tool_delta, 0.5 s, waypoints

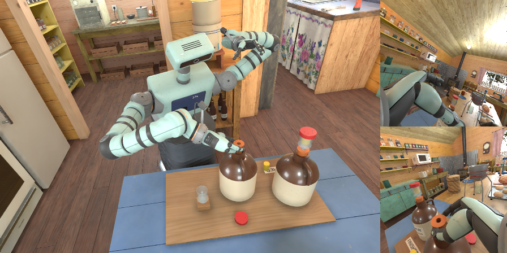R 103 471 504, 73 58 36, 44 0 -90, 16, tips 15 20 104, 14 58 106, 5 38 53. L 189 298 820, -29 25 -93, -89 29 35, 81, tips 13 10 103, 18 -89 104, 3 -89 105. Camera 693, -6 60 80, 99 10 0

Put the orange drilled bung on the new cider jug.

R499500501500500500504t500497500i501502500m500500500 L500500500
